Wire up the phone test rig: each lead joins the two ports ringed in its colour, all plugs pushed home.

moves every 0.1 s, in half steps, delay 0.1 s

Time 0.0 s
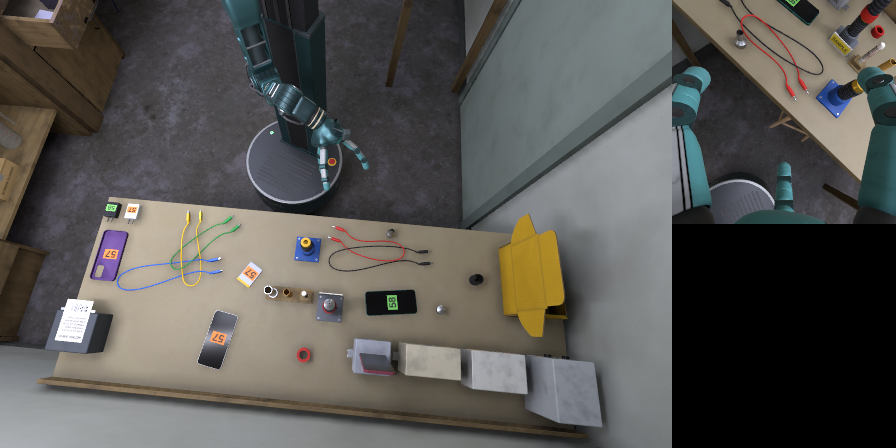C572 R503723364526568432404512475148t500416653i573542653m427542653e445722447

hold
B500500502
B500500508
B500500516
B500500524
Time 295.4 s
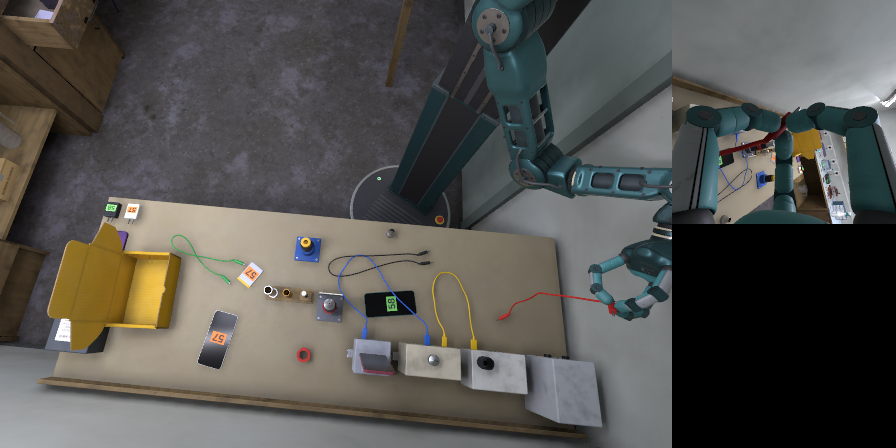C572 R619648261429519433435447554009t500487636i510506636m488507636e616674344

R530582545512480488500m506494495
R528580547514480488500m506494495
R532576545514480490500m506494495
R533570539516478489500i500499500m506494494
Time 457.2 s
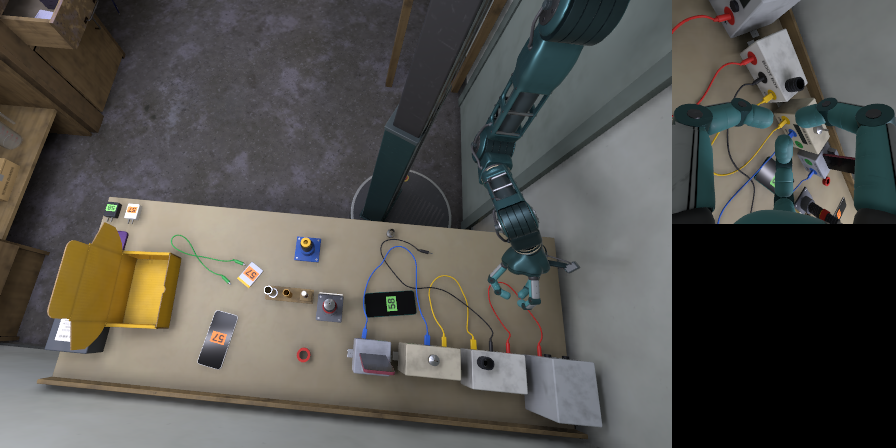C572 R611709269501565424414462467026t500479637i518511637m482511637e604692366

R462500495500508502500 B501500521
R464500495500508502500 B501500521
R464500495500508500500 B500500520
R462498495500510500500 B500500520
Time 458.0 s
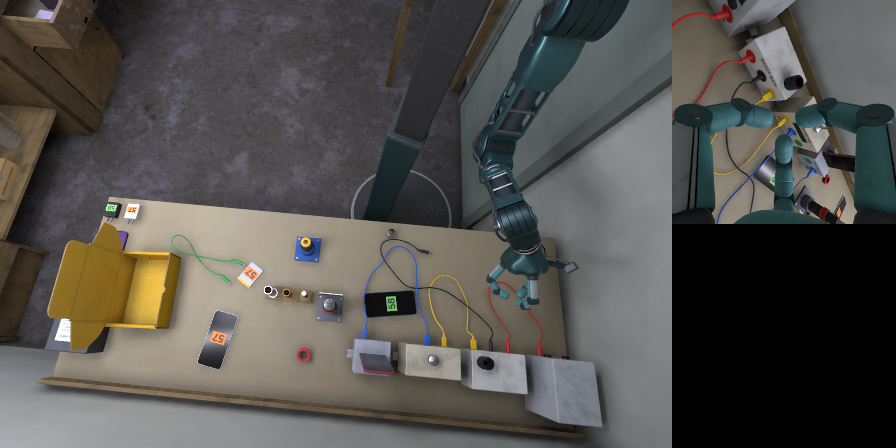C572 R610709269501565424413462467026t500479637i518511637m482511637e605692366

R468500495500508500500 B500500518
R466500495500508500500 B500500517
R466500497500508500500 B501500518
R468500497500508502500 B501500518
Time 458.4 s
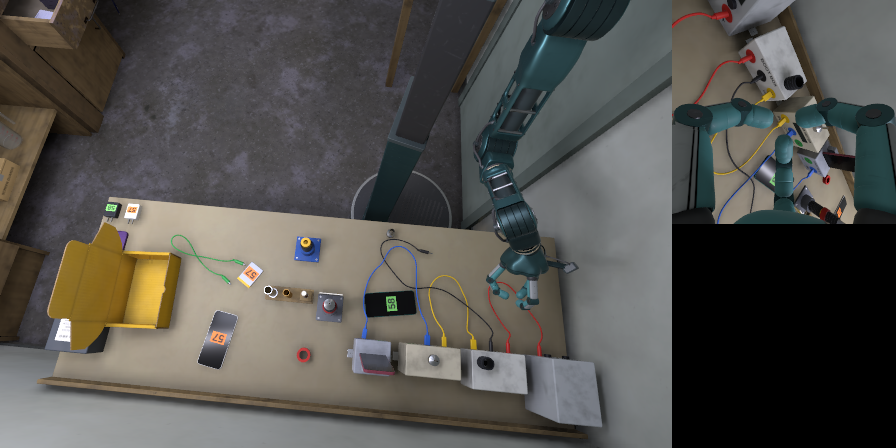C572 R610709269501565424413462467026t500479637i518511637m482511637e605692366

R470500497500506502500 B501500517
R470500495500506500500 B500500516
R470500495500508500500 B500500516
R468500497500508500500 B500500516
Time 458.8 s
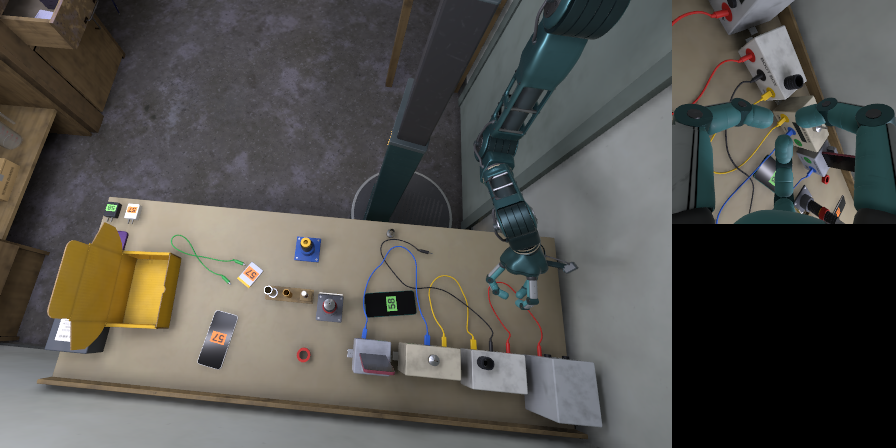C572 R610709269500565424414462467026t500479637i518511637m482511637e605691366

R470500497500506500500 B500500516
R474500497500506500500 B500500515
R474500497500506500500 B501500514
R474500497500506500500 B501500514
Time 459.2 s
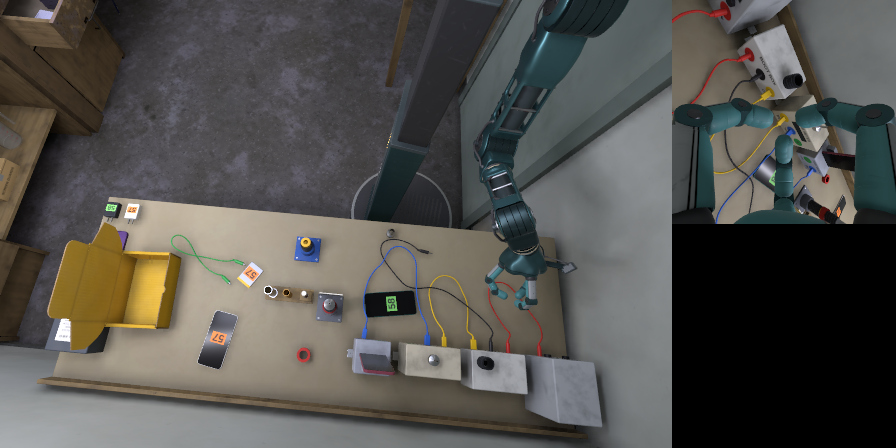C572 R609709268500565424413462467026t500479637i518511637m482511637e605691366

R474500497500506500500 B500500514
R474500497500506500500 B500500514
R474500499500506500500 B500500513
R476500499500506500500 B500500513
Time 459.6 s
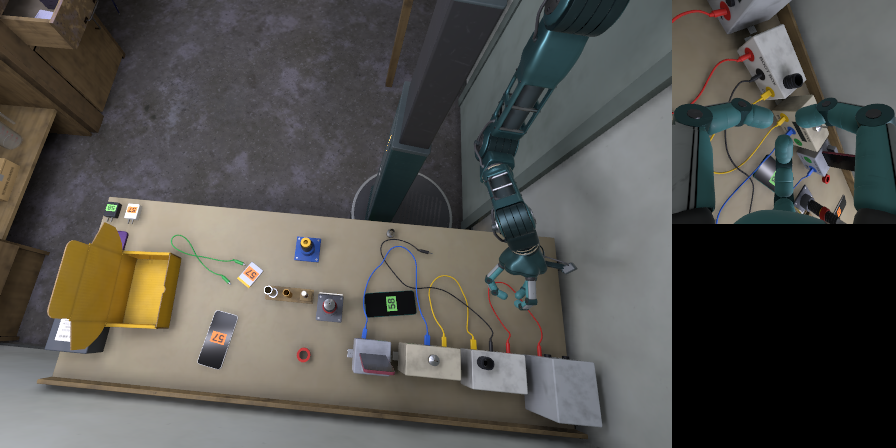C572 R609709268500565424413462468026t500479637i518511637m482511637e605691366

R478500497500506500500 B500500512
R478498497500506500500 B501500512
R478498497500506502500 B501500511
R478500497 B500500511
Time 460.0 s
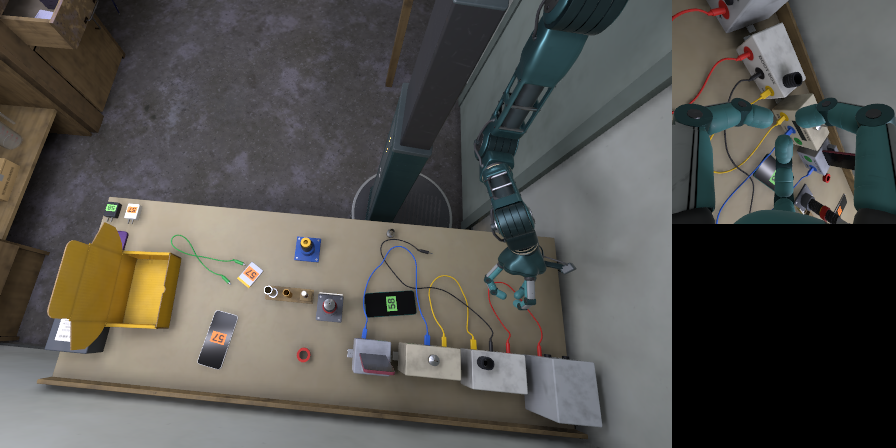C572 R609709268500565424413463468026t500479637i518511637m482511637e605691366

R480500499500504500500 B500500510
R480500499500506500500 B500500510
R482500499 B500500510
R482500499500504500500 B500500510
